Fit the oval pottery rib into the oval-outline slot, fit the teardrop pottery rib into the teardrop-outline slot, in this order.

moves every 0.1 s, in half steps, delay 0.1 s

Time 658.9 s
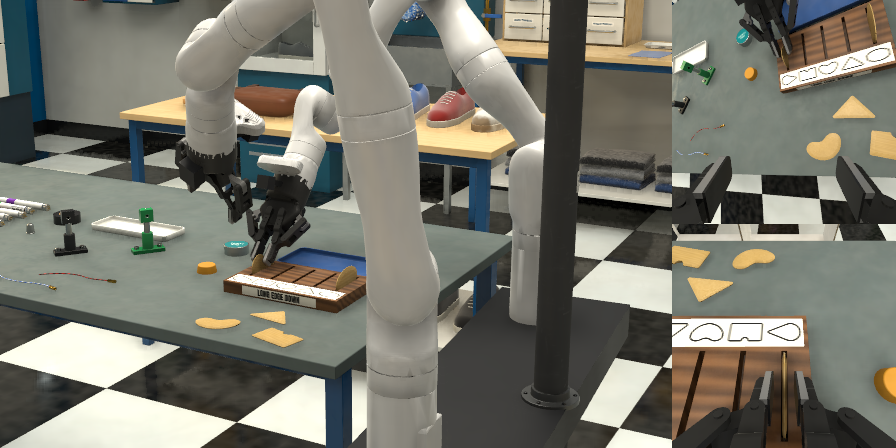C517 R470664730466573440413500549018e543542774 L455624675493582557574543448085e509520581

R502496504
R511474521
R522448541500500500540
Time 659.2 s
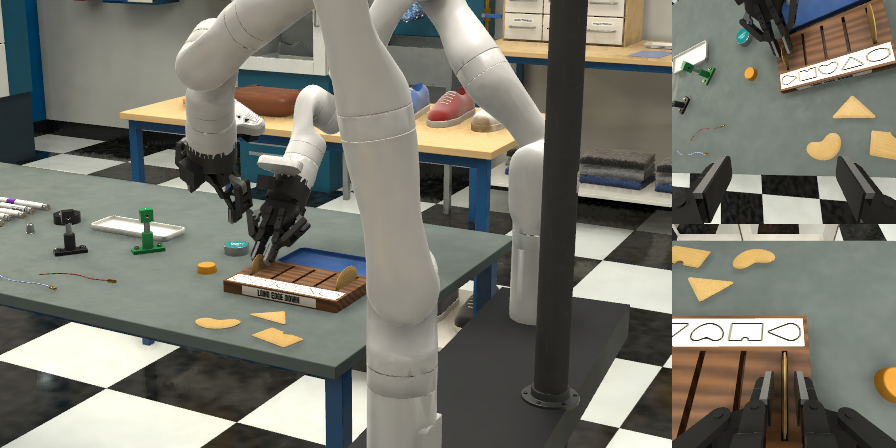C517 R470663731467573440413500549018e545541774 L455624675493582557574543448085e509520581

R525428548500500500540
R524420542500498500540
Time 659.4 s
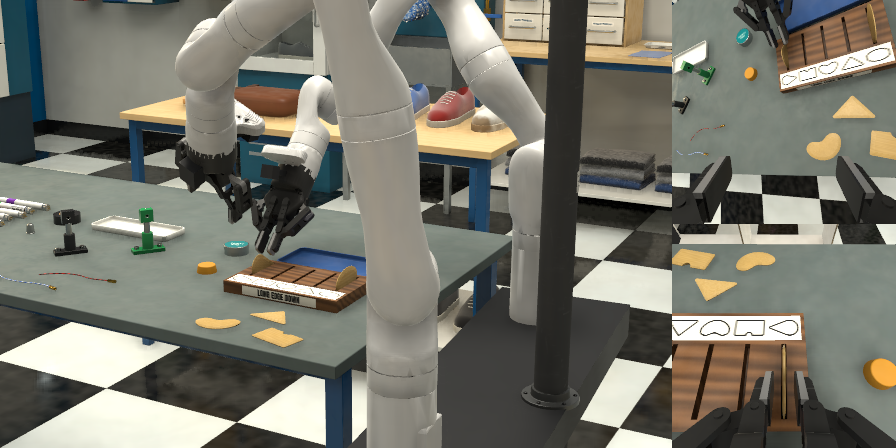C517 R473656736466573440413500549018e551537772 L455624675493582557574543448085e509520581

R524416542500498500540
R522420541499500498540
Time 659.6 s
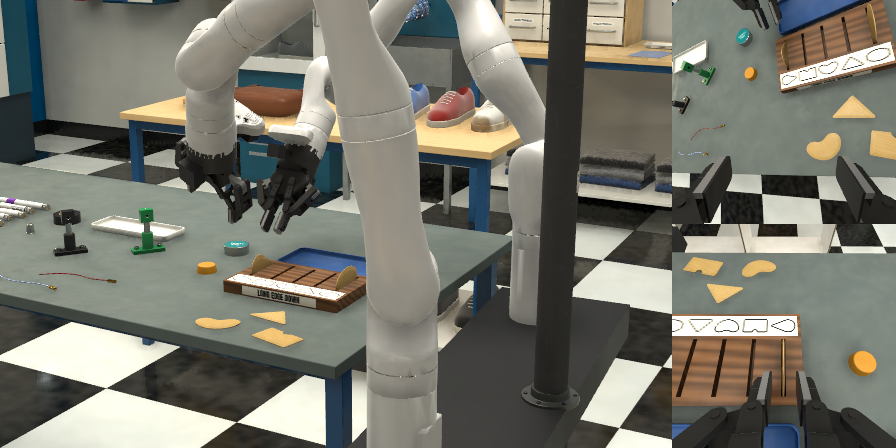C517 R476647741466573441413499549034e558533769 L455624675493582557574543448085e509520581

R513450525499500498540
R505484507499498498531
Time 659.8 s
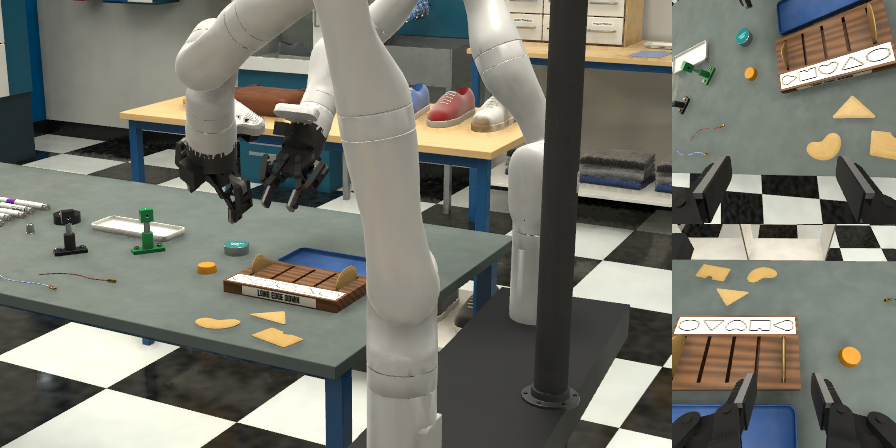C517 R478638745466573441413499550062e561530767 L455624675493582557574543448085e509520581

hold
hold
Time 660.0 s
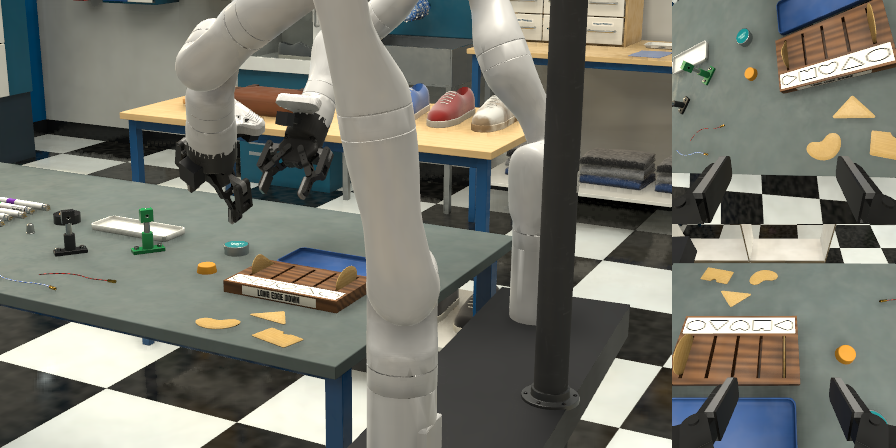C517 R478638745467573441413500549085e561531767 L455624675493582557574543448085e509520581

hold
R500500500
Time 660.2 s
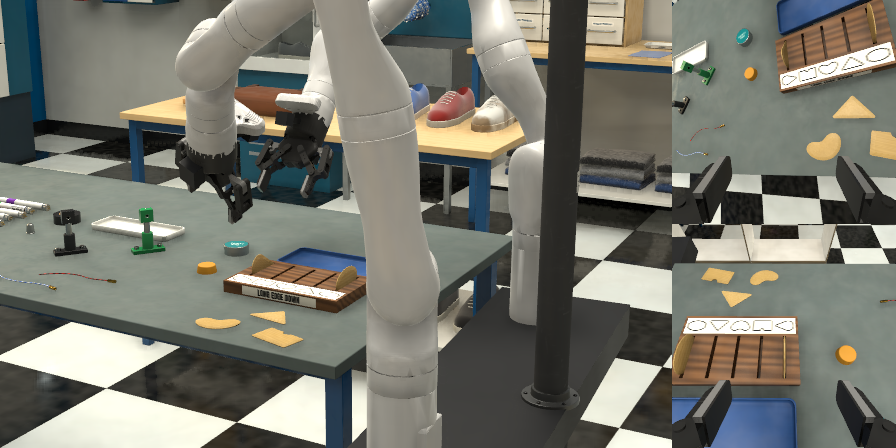C517 R478638745467573440413500549085e561531767 L455624675493582557574543448085e509520581

hold
hold
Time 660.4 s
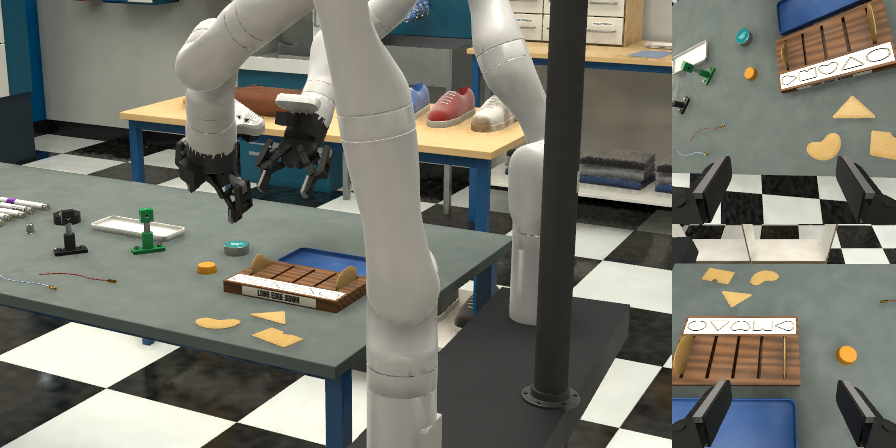C517 R478638745467573440413500549085e561531767 L455624675493582557574543448085e509520581

hold
hold
